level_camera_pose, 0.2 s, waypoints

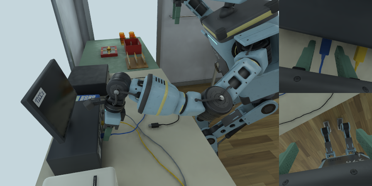R 172 158 882, 0 100 0, 7 0 100, 110. L -138 466 434, -32 94 -6, -17 1 99, 38. Camera 528, -2 56 83, 100 3 0
R543540470500600500507500600110 L465617358468594494483501599038

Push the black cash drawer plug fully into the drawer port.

L466615358468594494483501599038
